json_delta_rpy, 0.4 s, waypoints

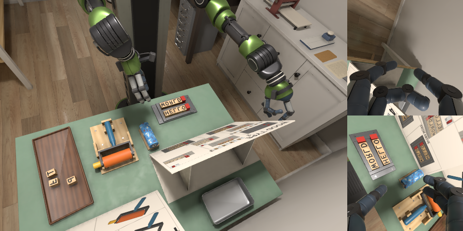R 325 -138 184, 48 23 -85, 85 -35 39, 66, tips 0 -42 146, 12 41 147, -12 41 147. L 569 301 146, 48 9 -87, 82 30 48, 8, tips 0 24 146, 12 -23 147, -12 21 97. Base. Camera 726 -272 719, -44 30 -85, 40 91 12

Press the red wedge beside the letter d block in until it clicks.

{"right": {"position": {"x": 17.8, "y": -64.7, "z": -9.0}, "rotation": {"roll": -11.0, "pitch": 0.4, "yaw": -2.7}, "thumb": {"thumb_x": 0.0, "thumb_y": -0.2, "thumb_z": 0.0}, "index": {"index_x": 0.0, "index_y": 0.3, "index_z": 0.0}, "middle": {"middle_x": 0.0, "middle_y": 0.3, "middle_z": 0.0}}, "left": {"position": {"x": 0.8, "y": 0.0, "z": -0.5}, "rotation": {"roll": 0.0, "pitch": 0.1, "yaw": 0.0}, "thumb": {"thumb_x": 0.0, "thumb_y": 0.3, "thumb_z": 0.1}, "index": {"index_x": 0.0, "index_y": 0.2, "index_z": -0.1}, "middle": {"middle_x": 0.0, "middle_y": -0.1, "middle_z": 0.0}}}
